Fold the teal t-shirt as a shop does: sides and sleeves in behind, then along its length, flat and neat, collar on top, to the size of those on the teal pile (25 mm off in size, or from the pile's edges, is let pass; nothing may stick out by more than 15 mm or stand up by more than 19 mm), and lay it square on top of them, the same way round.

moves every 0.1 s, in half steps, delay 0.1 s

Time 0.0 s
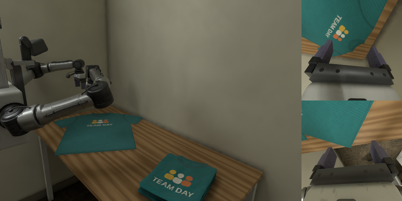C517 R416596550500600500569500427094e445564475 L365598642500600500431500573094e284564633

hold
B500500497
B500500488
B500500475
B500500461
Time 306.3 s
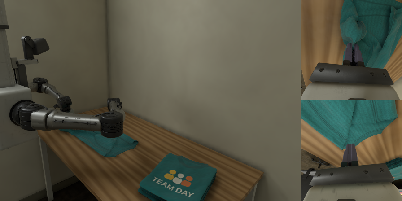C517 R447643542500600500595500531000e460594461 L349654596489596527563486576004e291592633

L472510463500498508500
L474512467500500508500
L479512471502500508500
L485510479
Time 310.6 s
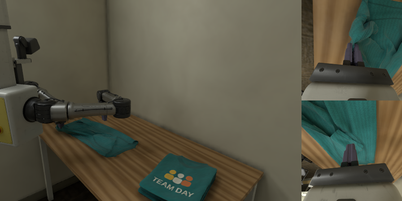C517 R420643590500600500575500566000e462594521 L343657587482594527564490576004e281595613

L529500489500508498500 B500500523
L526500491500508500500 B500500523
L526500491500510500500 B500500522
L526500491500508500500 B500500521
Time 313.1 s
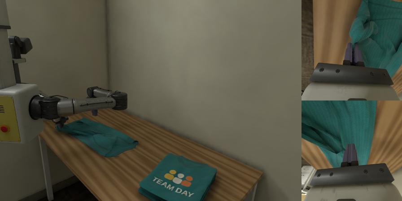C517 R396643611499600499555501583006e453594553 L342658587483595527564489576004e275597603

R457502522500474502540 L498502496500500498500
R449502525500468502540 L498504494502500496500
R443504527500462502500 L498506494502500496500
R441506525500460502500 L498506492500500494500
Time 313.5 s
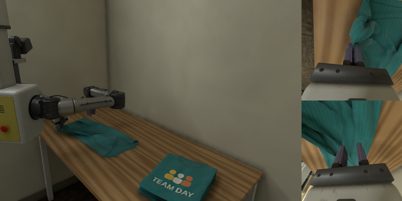C517 R386644616498600499535502594042e447595562 L342658586485595528563487576004e275597603

R441506521500460502500 L498504492500500494500
R443508517500460504500 L496504494
R445508515500460504500e464500538 L496504494502500496500
R449510511500462502500 L498504494
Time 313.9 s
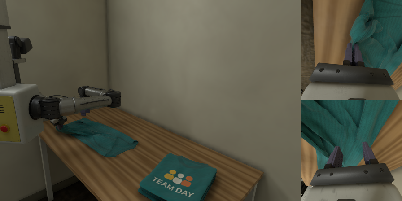C517 R375645620497600498510502599055e440596570 L341659584488595529563485576004e274598603

R450510507502462502500 L498504492502502496500
R452514504500460502500 L498506492500502494500
R452512502500460504500 L498506492500500494500
R452512500500460504500 L498504494500500496500
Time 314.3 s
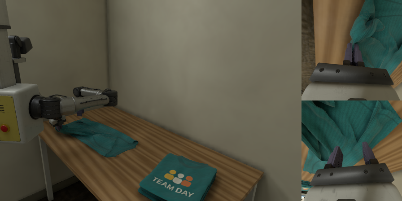C517 R364648621496600497477502597055e433598576 L341660583492595530563481576004e272599603

R456514496500462502500 L498504492502500496500
R458516492500462502500 L498504492502500496500
R459518488500460502500 L496506492502500496500
R461518484500460504500e479506515 L496506494500500496500
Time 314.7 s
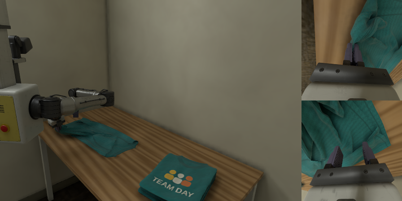C517 R354651620495600495451502587055e427600581 L341661581495595531562479575004e272600603

R463518482500462504500 L496504494500500494500
R469516482500466502500 L498502494
R473516483500470502500 L500502494502500496500
R479514485500476502500 L500504496
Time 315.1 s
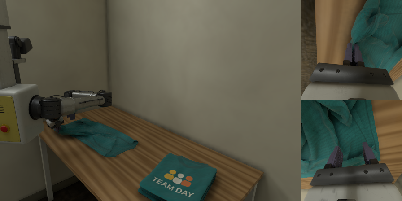C517 R348654616495600494432501573055e423602583 L340662580498595531562477575004e271601603

R485510487500482502500 L498502496500500498500
R490506491500488500500
R494506496500492500500 L500500500
hold
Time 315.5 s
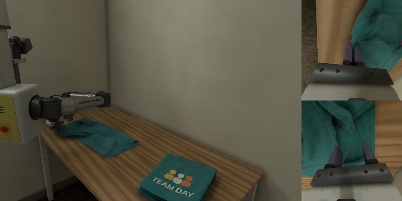C517 R345656614495600493423500564055e422603584 L340662579499595532561476575004e271602603

hold
hold
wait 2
R498500496
R494504492
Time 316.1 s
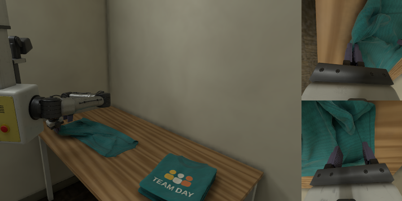C517 R345656614494600493423500564055e422603584 L340663579499595532561476575004e271602603

R489508487
R483512483
R481516481502500500500
R483520481
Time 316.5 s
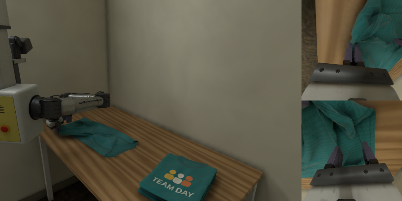C517 R342658611494600493423500564055e420605585 L340663579499595532561476575004e271602603

R485524481
R487524483
R489526487500500498500
R490528491
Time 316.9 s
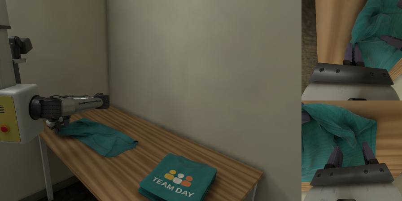C517 R339663608495600494423500564055e419608585 L340663579499595532561476575004e271602603

R492530494
R496528496502500500500
R498522498
R498514500
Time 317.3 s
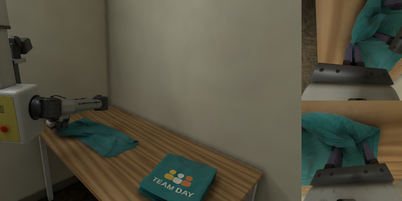C517 R338669606496600495423500564055e417611585 L340663579499595532561476575004e271602603

R500506500
hold
R500500500500500500496
hold
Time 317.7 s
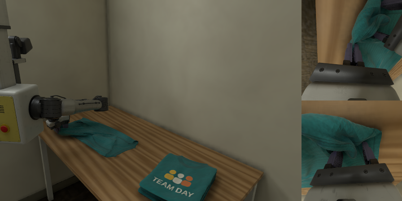C517 R338670606495600495423500564055e417612585 L340662579499595532561476575004e271602603

hold
R500500500500500500496
R500500500500500500496
hold
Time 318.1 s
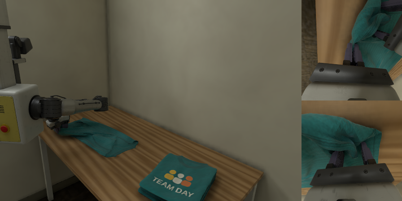C517 R338670606495600495423500564047e417612585 L340663579499595532561476575004e271602603

R500500500500500500496
hold
R500500500500500500496
hold
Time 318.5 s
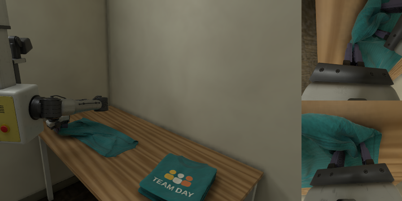C517 R338670606495600495423500564039e417612585 L340663579499595532561476575004e271602603

hold
hold
R500500500500500500496
hold
R500500500500500500496
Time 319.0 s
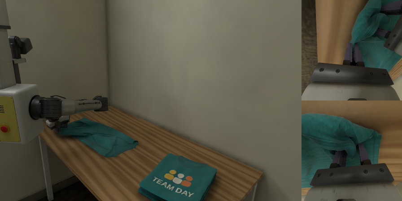C517 R338670606495600495423500564035e417612585 L340663579499595532561476575004e271602603

hold
hold
hold
R500500500500500500496
hold
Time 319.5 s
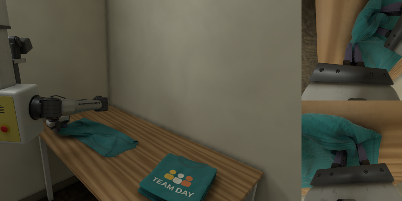C517 R338670606495600495423500564027e417612585 L340663579499595532561476575004e271602603

R500500500500500500496
hold
hold
hold
R500500500500500500496
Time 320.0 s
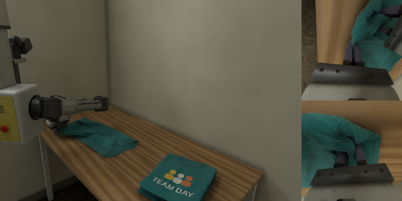C517 R338670606495600495423500564023e417612585 L340663579499595532561476575004e271602603

hold
R500500500500500500496
hold
hold
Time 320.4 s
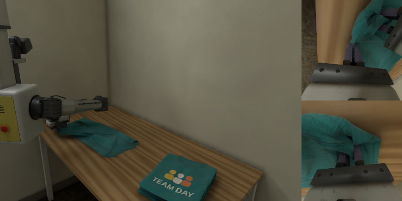C517 R338670606495600495423500564015e417612585 L340663579499595532561476575004e271602603

hold
R500500500500500500496
hold
R500500500500500500497
hold
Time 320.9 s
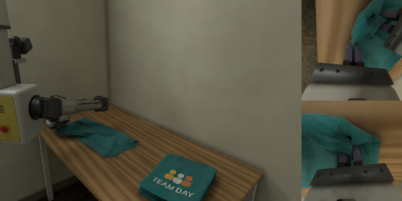C517 R338670606495600495423500564007e417612585 L340663579499595532561476575004e271602603

R500500500500500500497
hold
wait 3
R500500498500500500505
hold
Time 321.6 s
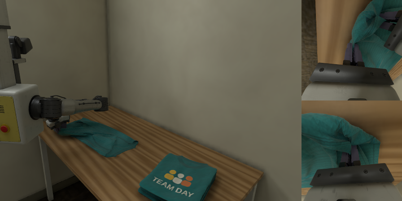C517 R338670606495600495423500564004e417612585 L340662579499595532561476575004e271602603

hold
hold
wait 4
R498498502498500500500
R496494504 L500498502502500498500
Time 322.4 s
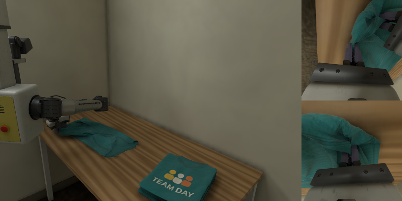C517 R338670606495600494423500564005e417612585 L340663579499595532561476575004e271602603

R494488508496500502500e490488507 L502496506504498498500
R491484512494500502500 L502492508504494498500
R489480517492500502500 L503490510504494498500
R487474519490500503500 L503488514504492498500
